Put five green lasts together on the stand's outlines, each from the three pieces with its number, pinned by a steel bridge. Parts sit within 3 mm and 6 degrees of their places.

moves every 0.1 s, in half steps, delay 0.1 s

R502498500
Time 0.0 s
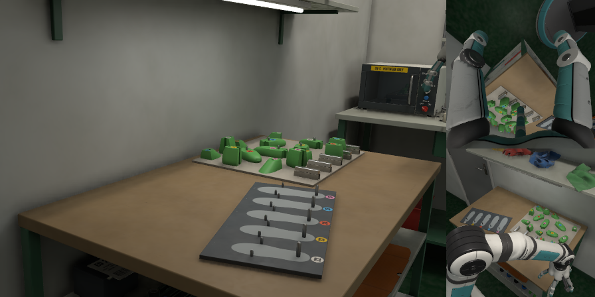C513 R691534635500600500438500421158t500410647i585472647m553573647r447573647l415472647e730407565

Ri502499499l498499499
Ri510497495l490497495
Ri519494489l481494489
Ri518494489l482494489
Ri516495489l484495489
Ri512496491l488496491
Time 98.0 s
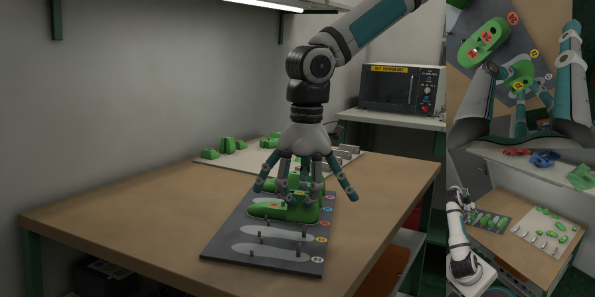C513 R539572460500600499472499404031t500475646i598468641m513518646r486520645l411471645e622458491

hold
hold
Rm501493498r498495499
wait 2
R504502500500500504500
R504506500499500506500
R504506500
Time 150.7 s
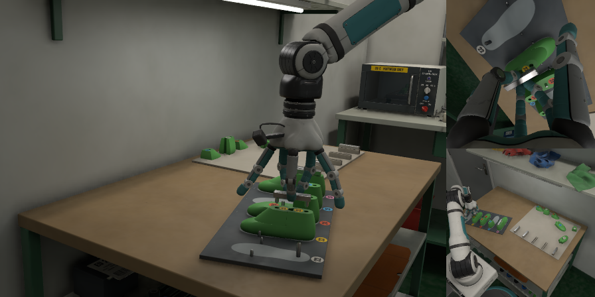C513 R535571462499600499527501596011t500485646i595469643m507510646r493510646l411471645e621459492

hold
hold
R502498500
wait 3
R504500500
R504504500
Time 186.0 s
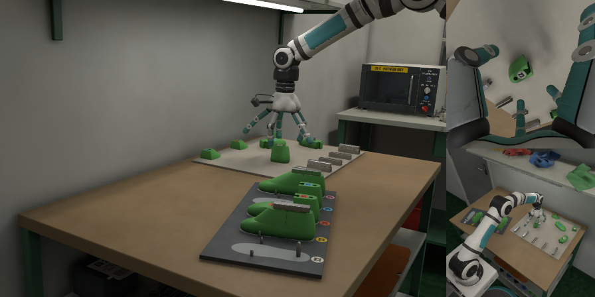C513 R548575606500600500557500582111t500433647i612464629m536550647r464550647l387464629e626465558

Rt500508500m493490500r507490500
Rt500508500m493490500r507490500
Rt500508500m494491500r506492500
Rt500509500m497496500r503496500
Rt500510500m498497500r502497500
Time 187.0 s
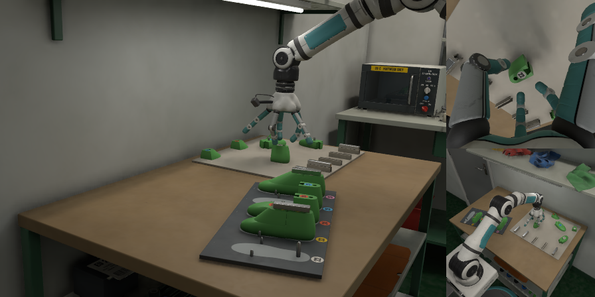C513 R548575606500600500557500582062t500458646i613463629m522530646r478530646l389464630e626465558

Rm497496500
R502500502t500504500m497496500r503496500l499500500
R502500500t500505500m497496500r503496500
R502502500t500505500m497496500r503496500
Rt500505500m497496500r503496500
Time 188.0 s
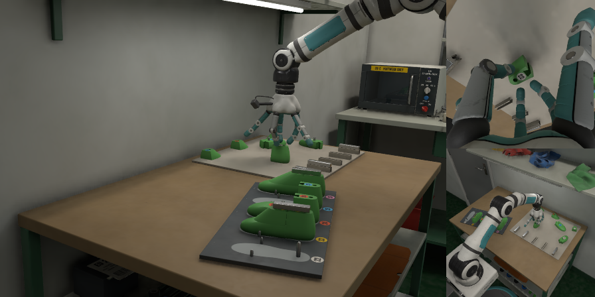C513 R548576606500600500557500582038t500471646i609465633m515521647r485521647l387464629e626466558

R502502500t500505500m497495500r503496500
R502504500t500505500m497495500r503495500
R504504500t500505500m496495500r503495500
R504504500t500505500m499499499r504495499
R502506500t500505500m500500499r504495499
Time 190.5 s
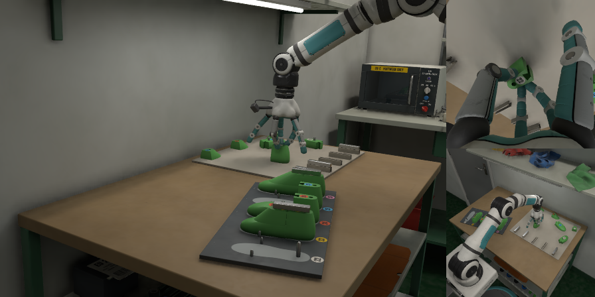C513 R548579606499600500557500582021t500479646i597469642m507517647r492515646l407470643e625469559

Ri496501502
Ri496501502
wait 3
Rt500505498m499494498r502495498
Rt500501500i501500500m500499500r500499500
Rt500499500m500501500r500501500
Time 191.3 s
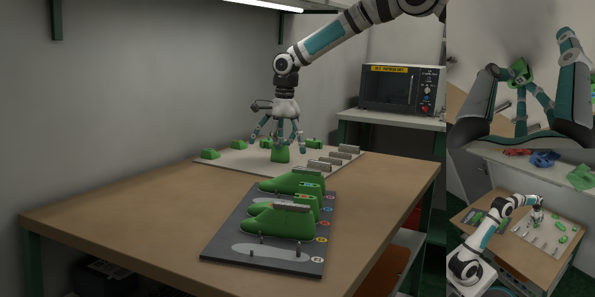C513 R548580606499600500557500582022t500479646i590471645m507517647r492515646l410471645e625469559

Rm501500500r499500500
Rt500500499m501500499r499500499
Rm502500499
Rt500497499m504502499r497502499
Rt500492500i510497494m510507500r491507500l489496494
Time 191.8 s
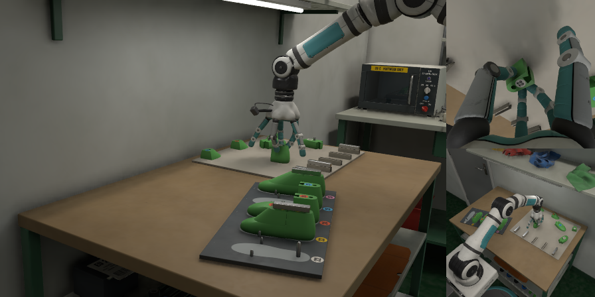C513 R548582606500600500557500582028t500476646i591470645m507520646r491518646l410471645e624469559

Rt500488500i512496492m513510500r487510500l485495491
Rt500492501i513496492m511507501r491507501
Rt500498501i512496491m504502501r497503501l490497492
Rt500502500i510497492m500499500l491497492
Rt500503500i504498496m499498500l492497493
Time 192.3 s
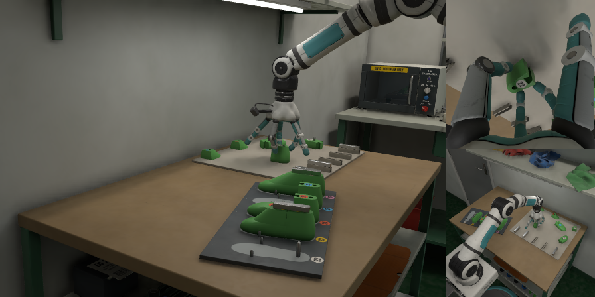C513 R548582606500600500557500582053t500465647i606466635m520528647r480527646l396466636e624469559

Ri504499496
Ri504499496
Ri503499498l499500499
hold
Ri503499497
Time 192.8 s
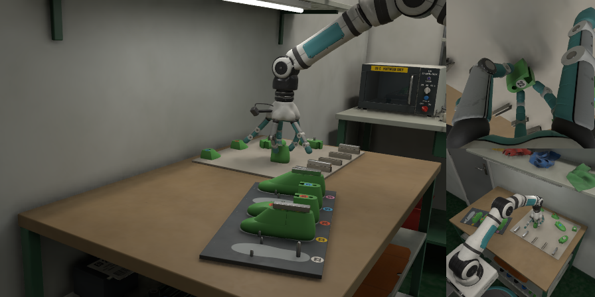C513 R548582606500600500557500582049t500468647i610465632m519526647r481526647l388463629e624469559

hold
hold
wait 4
R502478502
R502458502
R504452500
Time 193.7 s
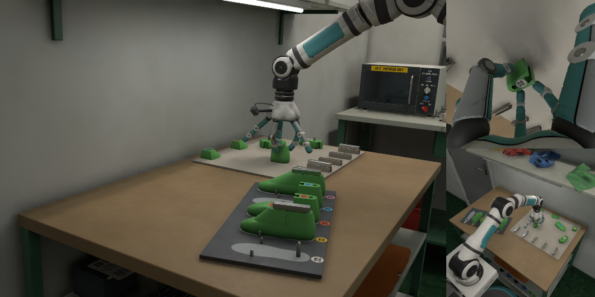C513 R548581606500600500557500582049t500468647i612464630m519526647r481526647l387463629e625468559

R504458500
R502472500
hold
hold
hold
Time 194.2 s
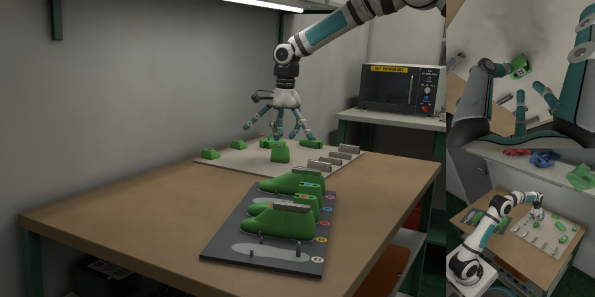C513 R548572606500600500557500582049t500468647i612464630m519526647r481526647l387463629e627464557

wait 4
R502504502500498500500t500496500m502502500r498502500
R502510500t500493500m504505500r496505500
R502512500t500492500m505507500r495507500
R504510500
R504506500m502503500r498503500
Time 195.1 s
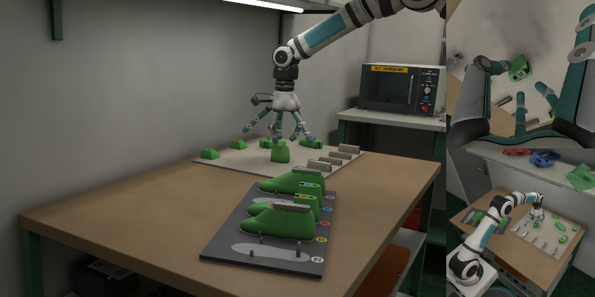C513 R548574606500600500557500582062t500461647i612464630m523531647r477531647l387463629e626465558

hold
hold
hold
R502504502t500504500m498497500r502497500
R504512502t500505500m497496500r503496500
R504522500t500505500m497496500r503496500
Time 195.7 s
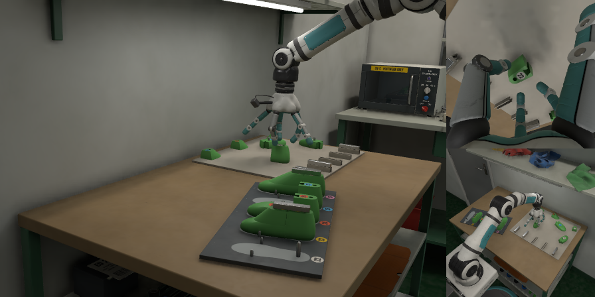C513 R548576606500600500557500582063t500461647i612464630m523532647r477532647l387463629e626466558

R502526500t500505500m497496500r503496500
R502522500t500505500m497496500r503496500
R504516500t500505500m497496500r503496500
Rt500505500m497496500r503495500
R502500500t500505500m497496500r503495500
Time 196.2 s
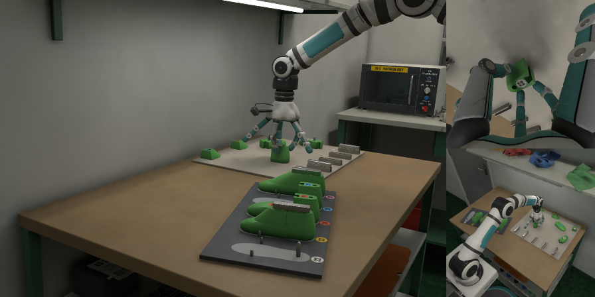C513 R548582606500600500557500582047t500469647i612464630m519526647r481526647l387463629e624469559

Rt500505500m497496500r503495500
Rt500505500m497496500r504495500
Rt500505500m497496500r504496500
Rt500505500m499499500r504495500
Rt500500499r504495499
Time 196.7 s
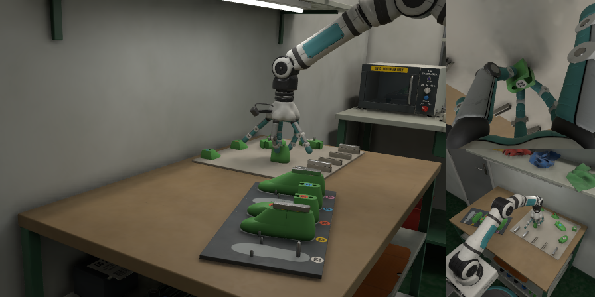C513 R548582606500600500557500582034t500476647i612464630m516522647r486519647l387463629e624469559

Rt500502499m498497499r501498499
Rt500506497i499500501m496494497r502496497l502501502
Rt500510496i494502505m495492497r503495497l505501504
Rt500511495m495492496r504493496l506502505
Ri494502505m497493497l506502505
R504494502i494502505l506502505
R504482502i494502505l506502505
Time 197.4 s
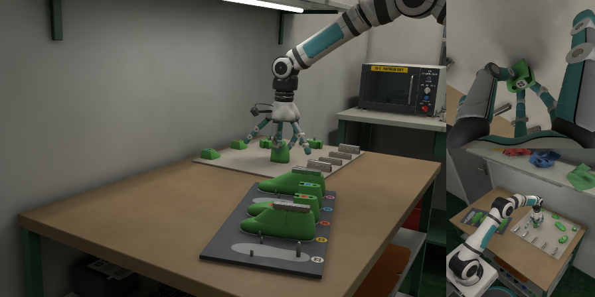C513 R548582606500600500557500582030t500477647i607465634m514521647r488518646l393465634e624469559

R502462500i494502504l506502504
R501436490500498500500i494502504m497492497r503493497l506502504
R499416474i494502504m498492497l506502504
R497422440500498500500i493502504l507502504
R493442406500496498500i495502503r502493497l507502504
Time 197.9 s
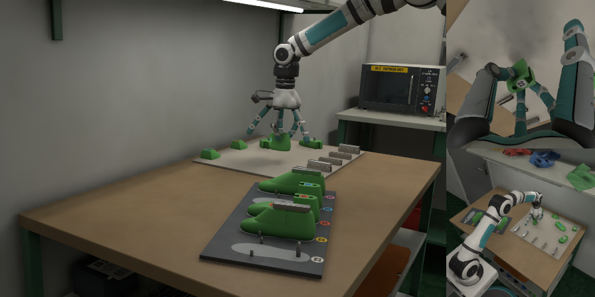C513 R548569603500600500556500583030t500477647i598468641m514520647r488518646l402468640e627462556

R491464388500494498500l506502503
R490480382498494500500i497501501l505502502
R490492380498494500500
R490496380500492500500
R490496380500492500500i498501501r501492497
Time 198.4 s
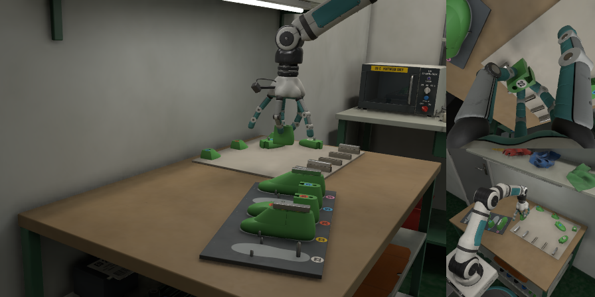C513 R545561573500600500552500586030t500477647i591471644m514520647r488518646l411471645e629449541

R492494380498494500500
R492496380498494500500
R490496380500494500500
R490496380500492500500
R490496380498492500500
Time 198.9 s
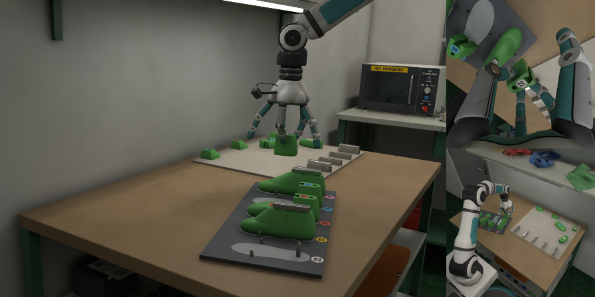C513 R542560539500600501546499589030t500477647i589471645m514520647r488518646l411471645e629445526

R492496380498494500500
R492496380498494500500
R490496380500492500500
R490496380500492500500
R490496380498494500500
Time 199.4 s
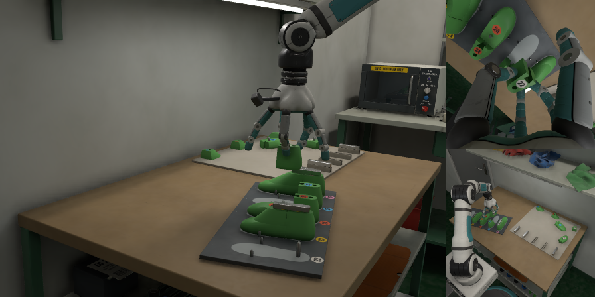C513 R539560506500600501540499592030t500477647i589471645m514520647r488518646l411471645e628446511

R492496380498494500500
R492496380498494500500m499492497r501492497
R490494380500492500500
R490496382500492500500
R492500380498494502500
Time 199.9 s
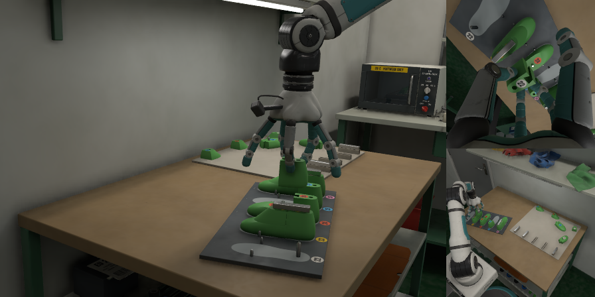C513 R536559472501600501533499594030t500477647i589471645m514520647r487518646l411471645e625453497

R492508382498496502500
R491516392498496500500
R495536424
R499550458
R500546484
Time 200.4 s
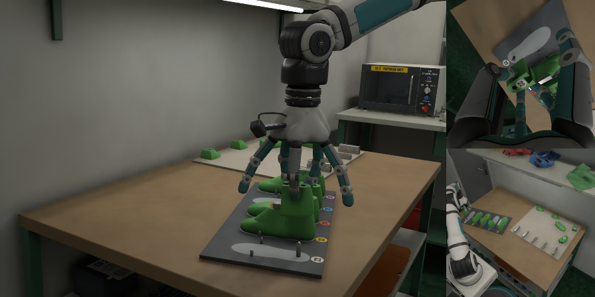C513 R533564442501600501529499596030t500477647i589471645m514520647r487518646l411471645e621467483

R502532498
R504514504
R504502502
hold
hold
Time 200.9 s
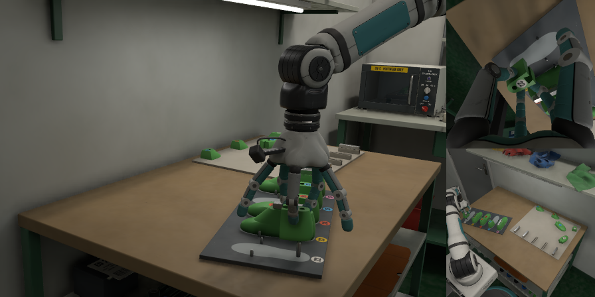C513 R533572440501600500529500596030t500477647i589471645m514520647r487518646l411471645e619471481

hold
hold
R502496504m500492497r500492497
hold
hold
R504496502
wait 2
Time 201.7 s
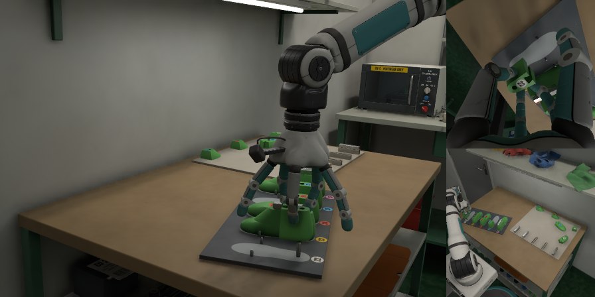C513 R533572440501600500529500596030t500477647i589471645m514520647r487517646l411471645e619471481

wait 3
R504502500500500502500
R504506500500502504500
R504506502
R504506502
R504508502
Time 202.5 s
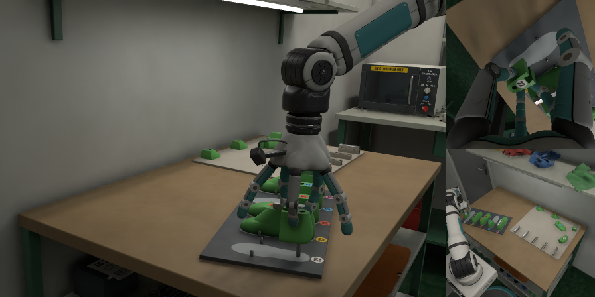C513 R533574440499600500530500595030t500477647i589471645m514520647r487517646l411471645e619471481

R502508500
R502504500
hold
hold
Rr499491497
hold
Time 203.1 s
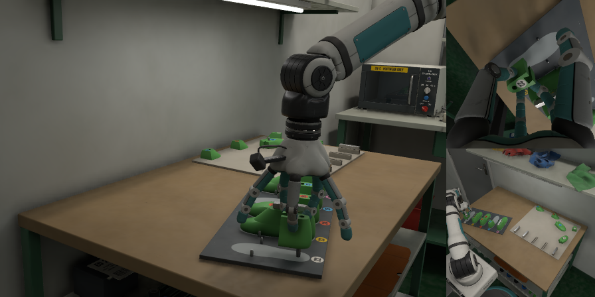C513 R533576440499600500530500595030t500477647i589471645m514520647r487517646l411471645e619472481

hold
R504504502502500498500
R504514502
R502524502
R502526502
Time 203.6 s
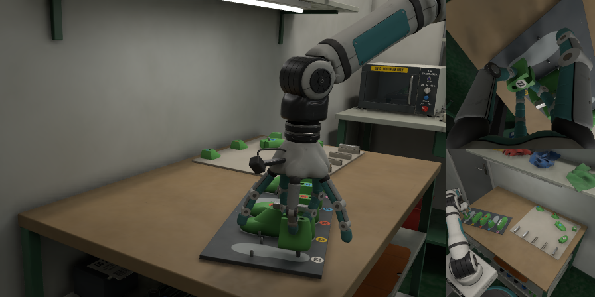C513 R533578440500600501530499595030t500477647i589471645m514520646r486517646l411471645e618474480

R504516502
R504504502
hold
Rt500511495m501492498r500493497
hold
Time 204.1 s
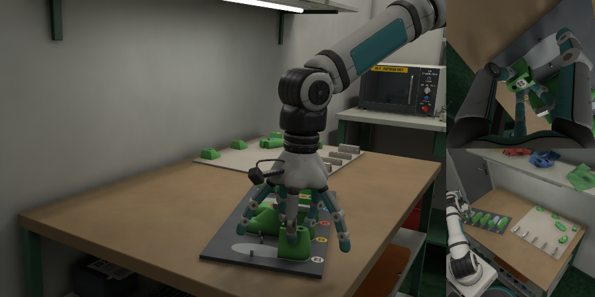C513 R533582440500600501530499595030t500476647i589471645m514520646r487517646l411471645e618476480

hold
Rt500506498m500496499r500496499
R504496500t500500499m500500499r500500501
Rt500499500m500501500r499500500
R504496502m501501500r499500500
Rt500499500r499501500
Ri502499499m501501500r498502500l498499499
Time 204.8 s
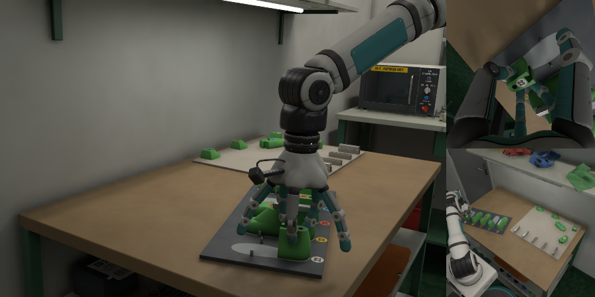C513 R534581440500600501530499595033t500474647i589471645m515521647r486518647l411471645e618476480

Rt500496500i504499498m503504500r496505500l496499498
Rt500494500i513496493m504505500r495507500l486496493
Ri515495491m503504500l486495492
Ri514495491r498504500l487496492
R502494500t500500499i510496492m500501500r500501500l489496491
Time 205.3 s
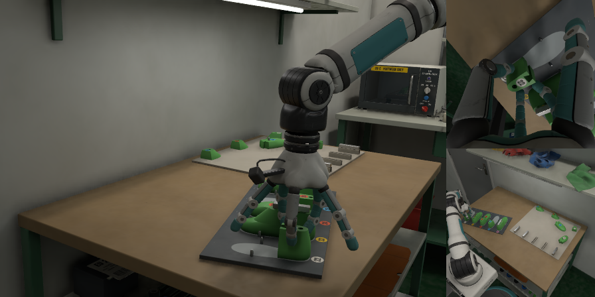C513 R534581440500600501530499595047t500468647i603467638m519525647r481524647l398467638e618476480

R502480500t500497500i507498494m502503500r498503500l492497493
R502464504t500494500m504505500r496506500l494498495
R506444517500498500500t500491500i504499496m505508500r494508500
R506430536500494500500t500490500m506509500r494509500
R508444570500482500500t500489500i504498496m507509500r493510500
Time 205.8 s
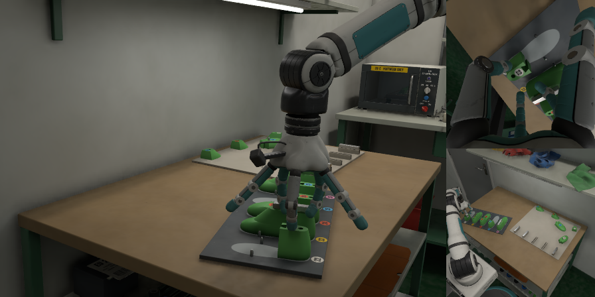C513 R534572443500600501529499596062t500461647i610465632m523531647r477531647l387463629e619471481

R510468600502468500500t500489500i502499498m507509500r494509500
R509486610502458502500i504499496
R510492606502448502500
R512496601504444500500i503499497
R510498600506442501500r499501500
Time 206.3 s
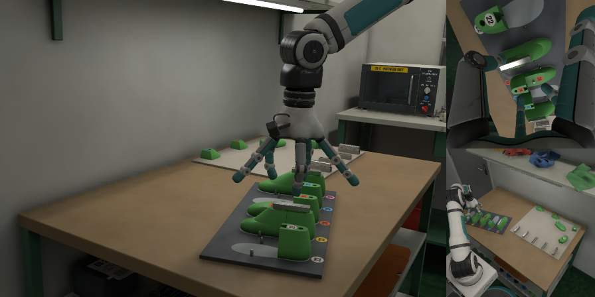C513 R535566470498600502491498600086t500448647i610465631m530541647r470541647l387463629e623456494

R509498598506442501500
R510496600504442500500
R510496600504442500500
R510498600506442499500
R510498600508442499500
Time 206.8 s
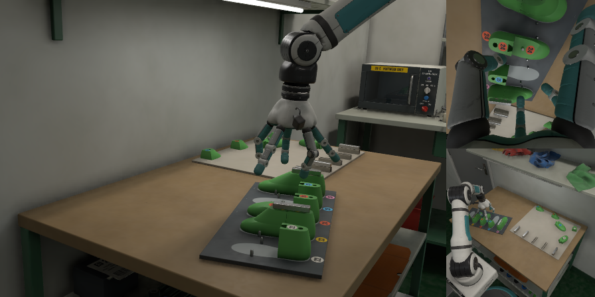C513 R537566498496600504440494580087t500448647i611464631m530542647r470541647l387463629e625449506

R510498600508442499500
R510498600506442499500
R512498599506442497500
R510498600508442497500
R509498598508442499500
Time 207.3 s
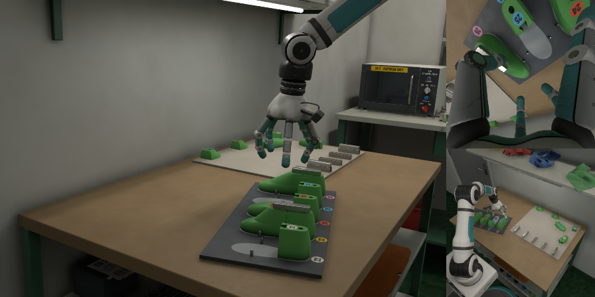C513 R539566525494600507406492534087t500448647i611464631m530542647r470541647l387463629e627446517

R511498597508442497500
R510496600508442497500
R510498600508442497500
R510498600510442497500
R510498600510442497500
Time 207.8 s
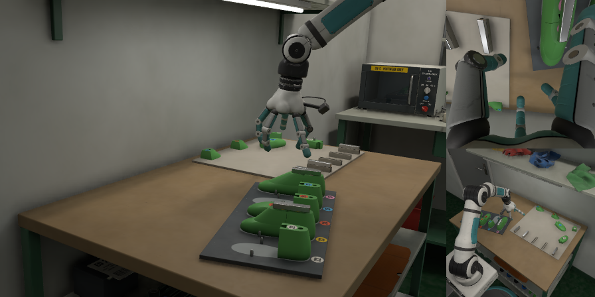C513 R540566553492599510403494479087t500448647i611464631m530542647r470541647l387463629e628446529

R510498600510442497500
R510498600510442497500
R511498597509444495500
R509498598509444495500
R510498600509442495500
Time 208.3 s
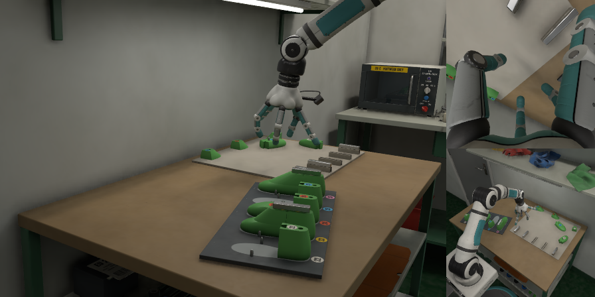C513 R542566581489599512428501430087t500448647i611464631m530542647r470541647l387463629e629449540

R510498600511442495500
R510498600511444495500
R512498599511444495500
R512498599511442495500
R509498598511442495500
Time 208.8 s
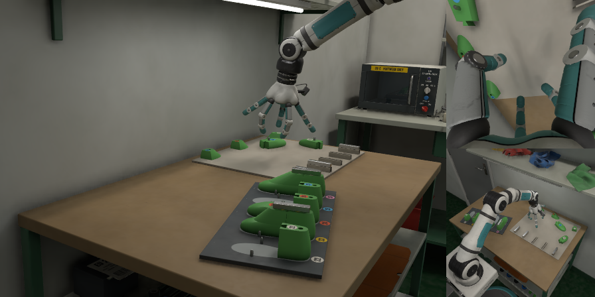C513 R544566611487598515482513402087t500448647i611464631m530542647r470541647l387463629e630457555

R509498598511444493500
R510500600511444493500
R510502600511444495500
R512506601511448495500
R510514602511456495500
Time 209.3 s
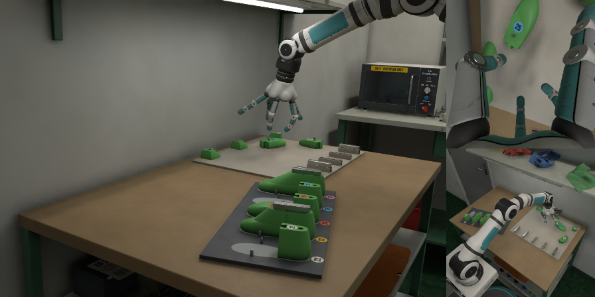C513 R545567636485597517531521407087t500448647i611464631m530542647r470541647l387463629e630468565

R508526586507470495500
R507536564506482497500
R504534538504490500500
R504526516
R502512504
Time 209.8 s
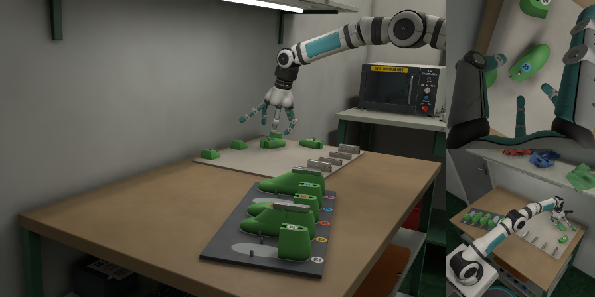C513 R546575655484597518551524417087t500448647i611464631m530542647r470541647l387463629e629489575

hold
hold
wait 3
R502498498
R502498496
hold
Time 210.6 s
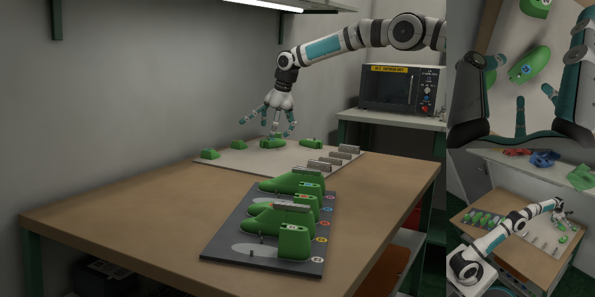C513 R546577655484597519550524417087t500448647i611464631m530542647r470541647l387463629e629490576

R504498498
hold
hold
R502508498t500504500i502499498m498497500r502497500
R502522498t500505500m497496500r503496500
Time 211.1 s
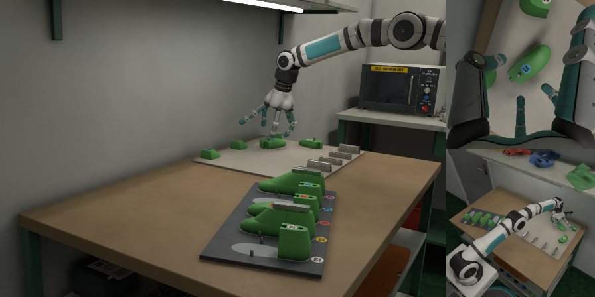C513 R546577655484597519550524417087t500448647i611464631m530542647r470541647l387463629e629490575

R502534498t500505500m497496500r503496500
R504538500t500506500m497496500r503496500
R504534500t500506500m497496500r503496500
R502524500t500506500m497495500r503496500
R502512498t500506500m497495500r503496500
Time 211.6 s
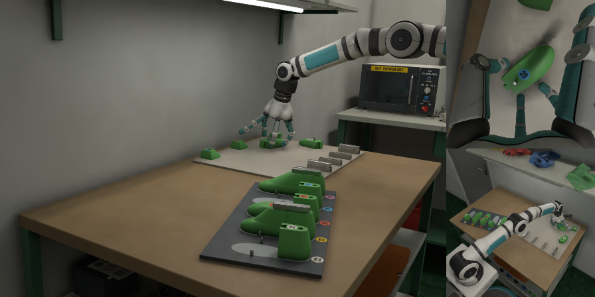C513 R546586654484597519551524417071t500457647i612463630m526536647r474536647l387463629e628496576

Rt500506500m497496500r503496500
R504498498t500506500m496496500r503496500
Rt500506500m496496500r503496500
Rt500506500m496495500r503496500
Rt500500499m497495500r503496500
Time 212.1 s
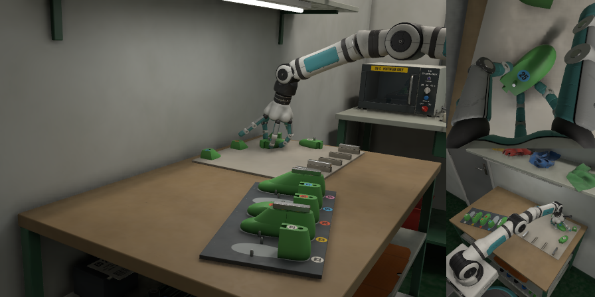C513 R546587654484597519550524417056t500465647i612463630m521529647r478530647l387463629e628497576

Rm497495500r500499500
Rt500506498m499498499r502497499
R502498500t500511497i498501502m498497498r503496498l502501502
Rt500514496i495502505m496494497r505493497l506502505
Rt500512496i492503507r504493497l507502506
Ri492502506m496493497r503492497l506502505
